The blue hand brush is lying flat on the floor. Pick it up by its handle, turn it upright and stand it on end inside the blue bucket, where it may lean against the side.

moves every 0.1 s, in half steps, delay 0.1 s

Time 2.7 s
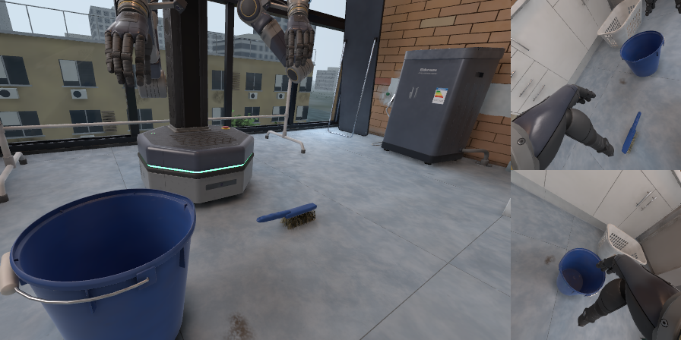C521 R437503394503600498521497402096t515488623i521606624m504606625r487607622l472604602e412510469 L525487455500600500500500600096t515512623i521394624m504394625r487393622l472396602e545489534

hold
R500504500 L499504502
R500518500e500518500 L499518502e500518500
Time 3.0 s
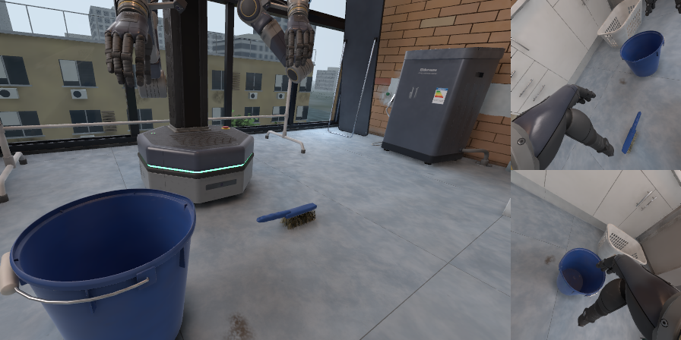C521 R437503394503600498521498402096t515488623i521606624m504606625r487607622l472604602e412510469 L525487455500600500500500600096t515512623i521394624m504394625r487393622l472396602e545489534

R499536502e500536500 L500536500e500536500
R499548502e499546504 L500546500e497546501
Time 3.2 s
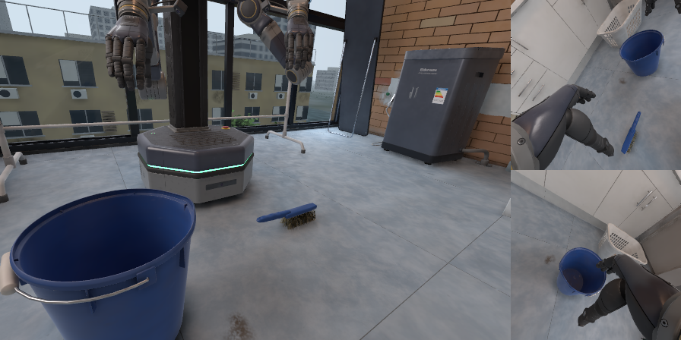C521 R437507394503600498521497402096t515488623i521606624m504606625r487607622l472604602e412511470 L525490455500600500500500600096t515512623i521394624m504394625r487393622l472396602e544490534

R499548502e498544506 L499548502e495548502
R499544502e499542504 L499546502e497546503
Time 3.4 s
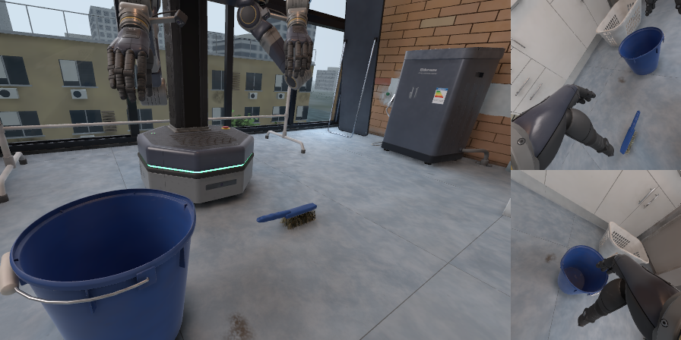C521 R437511394503600498521498402096t515488623i521606624m504606625r487607622l472604602e412516470 L525494455500600500500500600096t515512623i521394624m504394625r487393622l472396602e544495534

R498536499e501540496 L500536500e503538497
R498520499e505532487 L500518500e509524493
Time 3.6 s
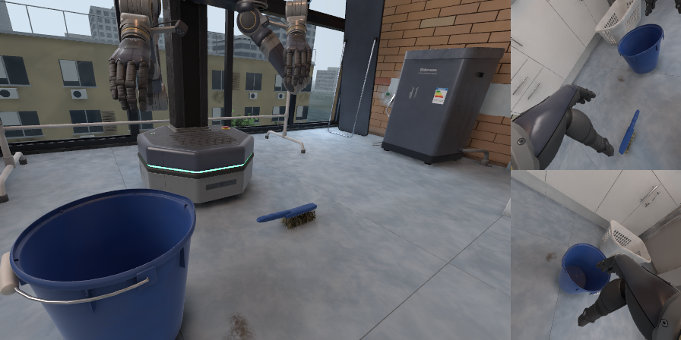C521 R437516395503600498521498402096t515488623i521606624m504606625r487607622l472604602e412521471 L525500455500600500500500600096t515512623i521394624m504394625r487393622l472396602e544501535

hold
hold
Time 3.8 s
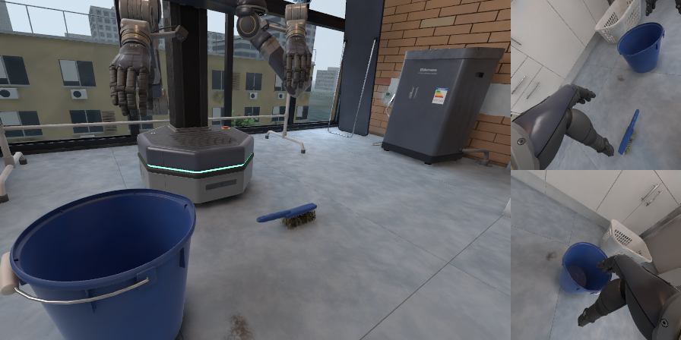C521 R437519394503600498521498402096t515488623i521606624m504606625r487607622l472604602e412525470 L525502455500600500500500600096t515512623i521394624m504394625r487393622l472396602e545503534

L497500501
hold
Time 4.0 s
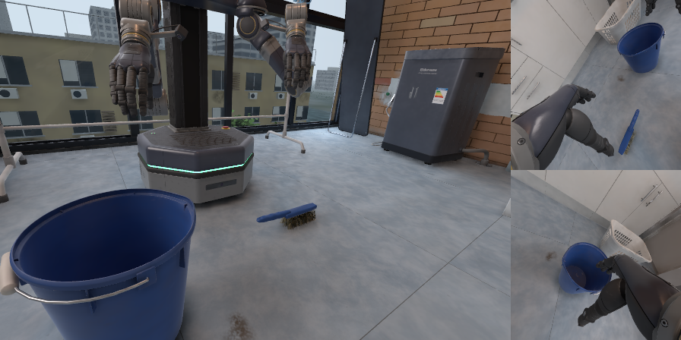C521 R437518394503600498521497402096t515488623i521606624m504606625r487607622l472604602e412525469 L525502455500600500500500600096t515512623i521394624m504394625r487393622l472396602e545503534

hold
Rm500498500
Ri498500500m500481499r500489501l500498501
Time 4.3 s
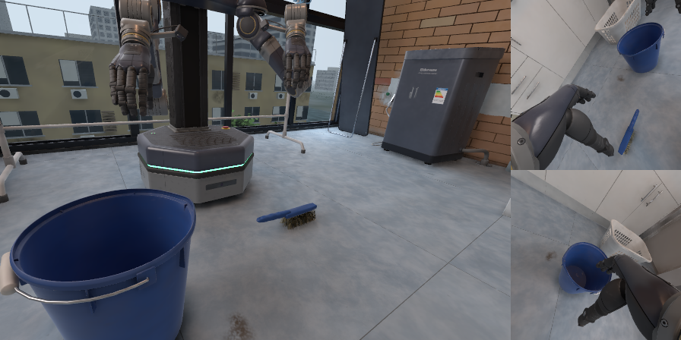C521 R437518394503600498521498402096t515488623i521606624m504606625r487607622l472604602e412525469 L525502455500600500500500600096t515512623i521394624m504394625r487393622l472396602e545504534

Ri496500500m500456485r500458494l502476507
Ri495500500m502445462r502437467l506446496
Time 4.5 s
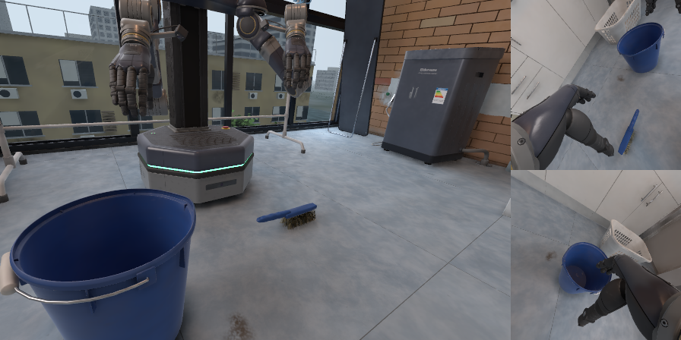C521 R437518394503600498521498402096t515488623i520606624m504594625r487600622l472602603e412525469 L525502455500600500500500600096t515512623i521394624m504394625r487393622l472396602e545504534

Rm502458456r503449447l507439468
Ri498500500m502482468r502476456l504462454
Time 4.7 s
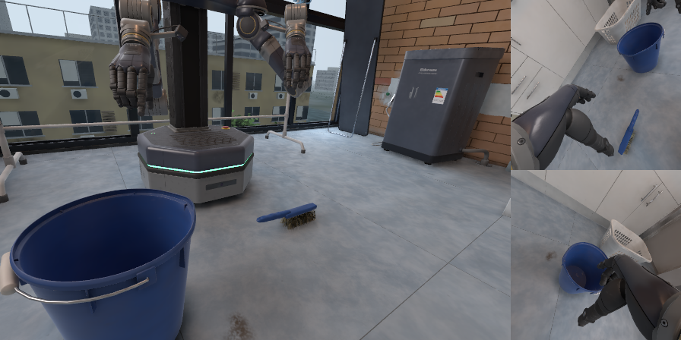C521 R437518394503600498521498402081t515488623i517606624m504562610r488563614l474578609e412525469 L525502455500600500500500600096t515512623i521394624m504394625r487393622l472396602e545504534

Rr501496479l502488463
Rm500499494l500500483
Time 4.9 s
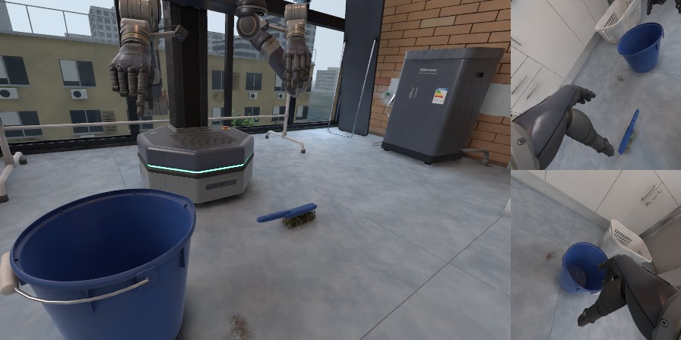C521 R437518394503600498521498402071t515488623i516604624m506544580r490540572l478538570e412525469 L525502455500600500500500600096t515512623i521394624m504394625r487393622l472396602e545504534

Rt500501500i500499500m500500496r500501495l501500494
R509504506t500509501i500491501
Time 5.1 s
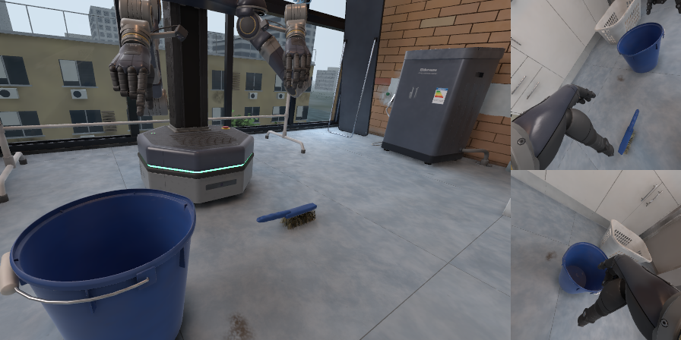C521 R437518394503600498521498402072t515488623i516605624m506544577r490539570l478539561e412525469 L525502455500600500500500600096t515512623i521394624m504394625r487393622l472396602e545504534

R525514512501498496500t500513501i500488501
R541526520500496494500t500515501i500485501r500500499
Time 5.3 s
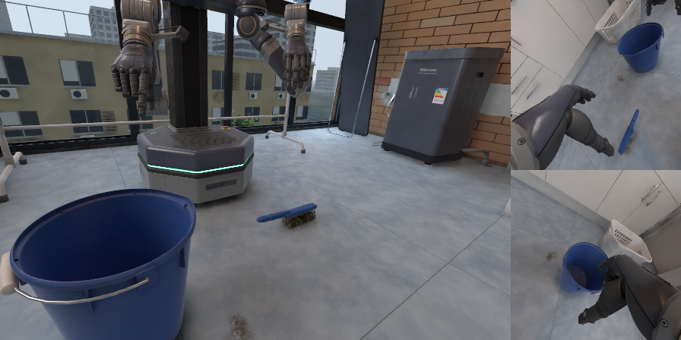C521 R438519395504600498521498402063t515493624i516599625m506544575r490540567l479539560e412525470 L525502455500600500500500600096t515512623i521394624m504394625r487393622l472396602e545504534

R553534525501494492500t500513500i500486500
R561542530503494493500t500513500i500487500
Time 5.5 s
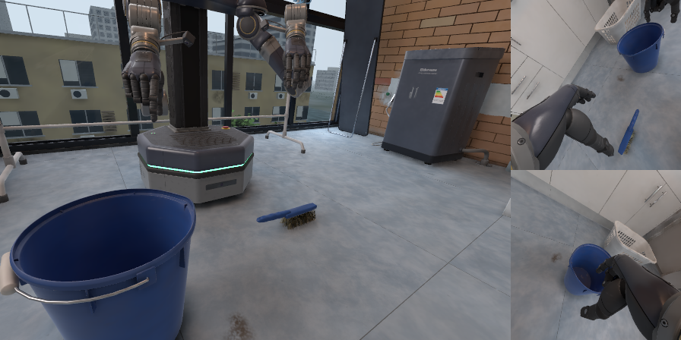C521 R443523397506600499523497403050t515502624i516590625m506544575r490540566l479539559e411526473 L525502455500600500500500600096t515512623i521394624m504394625r487393622l472396602e545504534

R570552534504492491500t500507500i500494500m500500499
R576556536503492488500t501520498i501482498m500500497r500500498l500501498
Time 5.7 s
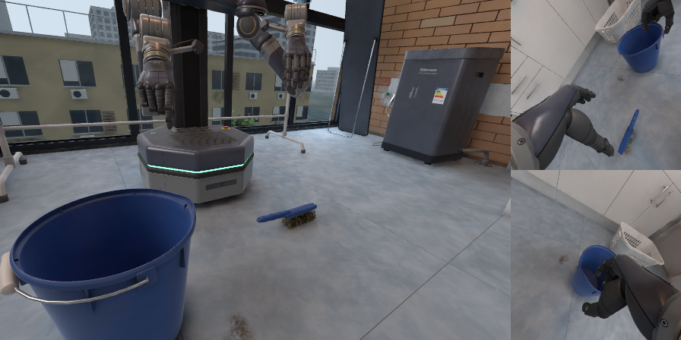C521 R449526400508600500525498403041t515508624i516583625m506544575r490540566l479539559e409526476 L525502455500600500500500600096t515512623i521394624m504394625r487393622l472396602e545504534

R578558537503492488500t500502500i500497500m500499500r500499500l500501500
R576560536505492487500t501515498i501484498m500500499r500500498l500500499
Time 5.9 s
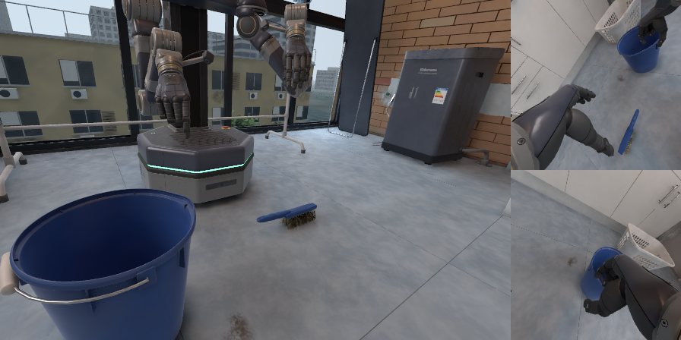C521 R459534405513599502528498404025t516519624i516573625m506544573r490540565l479539558e407527481 L525502455500600500500500600096t515512623i521394624m504394625r487393622l472396602e545504534

R574562535505492487500t499494501i499507501m500500501r500500501l500500501
R572562535505490487500m500500501
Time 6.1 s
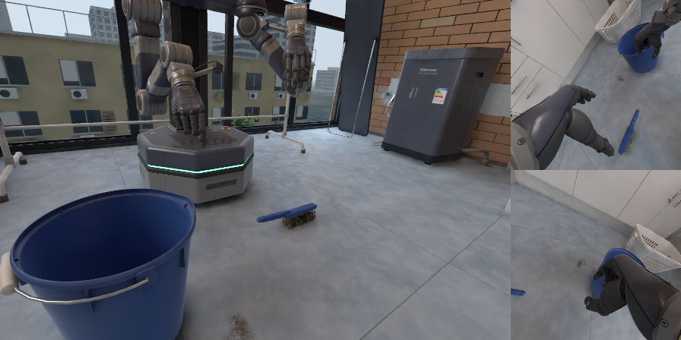C521 R468541409518598504531499405020t516522624i516570624m506544573r490540565l479539558e405527483 L525502455500600500500500600096t515512623i521394624m504394625r487393622l472396602e545504534

R570564534505490487500
R569566533506490485500
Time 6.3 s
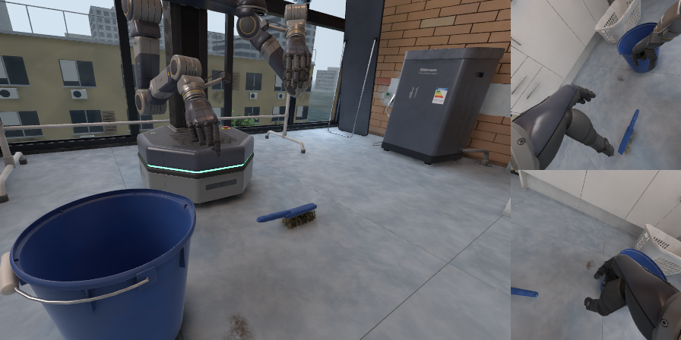C521 R476548412522597507535499406029t515516625i515577625m506543574r490540566l479539559e404527485 L525502455500600500500500600096t515512623i521394624m504394625r487393622l472396602e545504534

R567568532506490485500
R566572530507490483500
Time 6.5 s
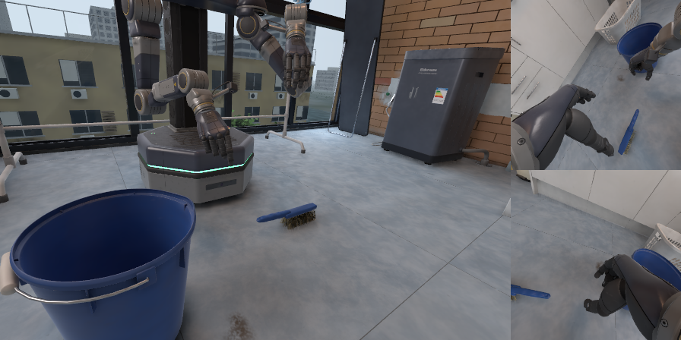C521 R482553415525596509537499407031t515515625i515579625m506543574r490540566l479539559e403527485 L525502455500600500500500600096t515512623i521394624m504394625r487393622l472396602e545504534

R562576528507488483500
R556578526507486481500
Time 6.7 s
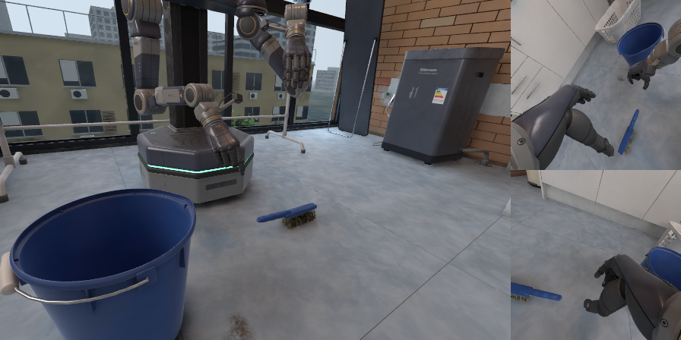C521 R491563420532594514542499409031t515515625i515579625m506543574r490540566l479539559e403527485 L525502455500600500500500600096t515512623i521394624m504394625r487393622l472396602e545504534

R550580522509486482500
R538578517509488482500
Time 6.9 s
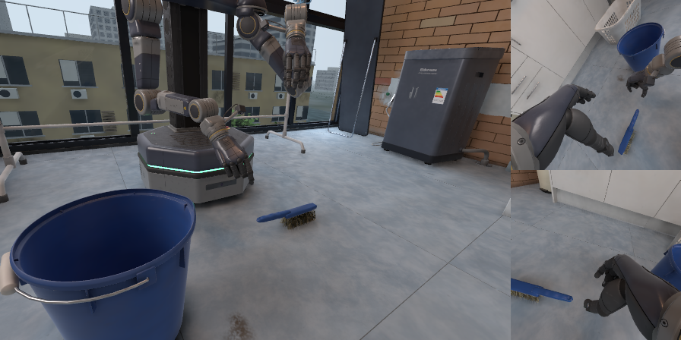C521 R498572423537591519547500412031t515515625i515579625m506543574r490540566l479539559e403527484 L525502455500600500500500600096t515512623i521394624m504394625r487393622l472396602e545504534

R530570512508488484500
R517556507508490486500
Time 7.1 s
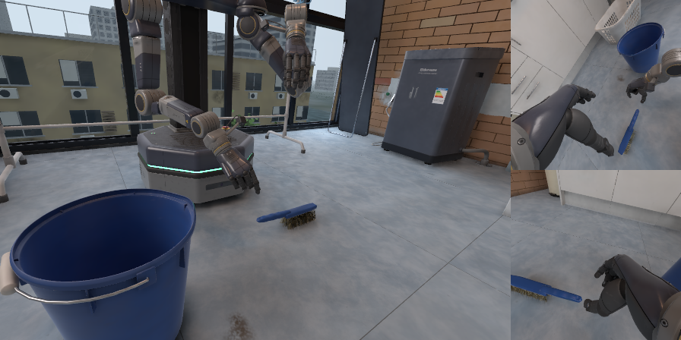C521 R501579424540589523550500413031t515515625i515579625m506543574r490540566l479539559e405527483 L525502455500600500500500600096t515512623i521394624m504394625r487393622l472396602e545504534

R510542502506492490500
R504526501505496493500
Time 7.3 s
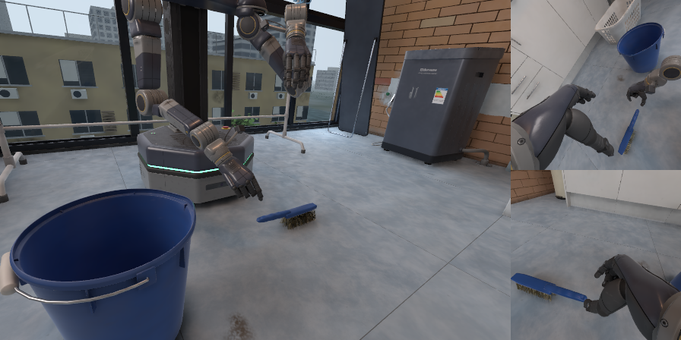C521 R503586426544585528554500416031t515515625i515579625m506543574r490540566l479539559e406527481 L525502455500600500500500600096t515512623i521394624m504394625r487393622l472396602e545504534

R500510500501498496500
hold
